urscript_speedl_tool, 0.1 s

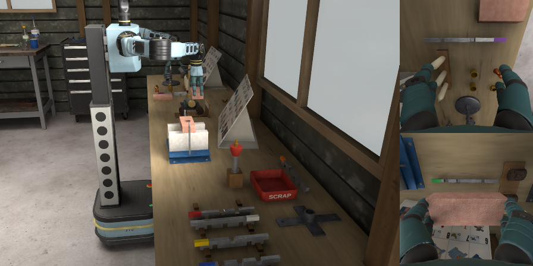R -19 476 1782, 0 100 0, -16 0 99, 112, tips 19 -71 128, 19 72 128, -19 72 128, -19 -71 128. L -175 517 2460, 0 100 0, -99 0 -15, 112, tips 19 66 131, 19 -66 131, -19 -66 131, -19 66 131. Base. Camera 677, 0 37 93, 100 0 0

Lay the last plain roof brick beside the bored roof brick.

speedl(in_tool([0.000, 0.000, 0.000, 0.00, 0.00, 0.00]), a=5) # right
rq_move(0) # right
set_thumb([0.000, 0.000, 0.000]) # right
set_index([0.000, 0.000, 0.000]) # right
set_middle([0.000, 0.000, 0.000]) # right
set_ring([0.000, 0.000, 0.000]) # right
speedl(in_tool([0.000, 0.000, 0.000, 0.00, 0.00, 0.00]), a=5) # left
rq_move(0) # left
set_thumb([0.000, 0.000, 0.000]) # left
set_index([0.000, 0.000, 0.000]) # left
set_middle([0.000, 0.000, 0.000]) # left
set_ring([0.000, 0.000, 0.000]) # left
set_base([-0.224, -0.194, -0.01])
